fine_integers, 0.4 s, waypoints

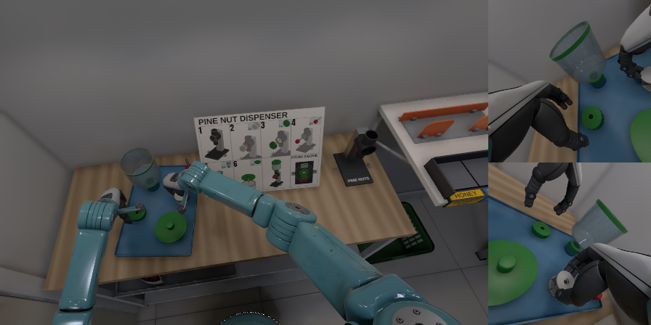R 591 13 44, 1 1 -100, 81 59 1, 36, tips 15 21 124, 21 71 125, 4 71 125. L 580 182 83, 0 0 -100, -99 -17 0, 67, tips 15 -6 125, 21 -87 126, 4 -88 125. Base. Camera 138 -70 836, 52 -18 -84, -36 -93 -3
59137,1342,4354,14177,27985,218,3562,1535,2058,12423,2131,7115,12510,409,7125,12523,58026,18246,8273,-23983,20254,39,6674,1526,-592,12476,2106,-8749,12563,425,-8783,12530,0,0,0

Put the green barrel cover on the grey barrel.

57357,-537,8960,13606,28228,273,2065,1649,3977,12000,2034,5998,12301,463,6366,12312,58879,17248,8175,-24295,19886,34,6681,1543,-556,12475,2103,-8713,12559,423,-8825,12532,-3,2,-1
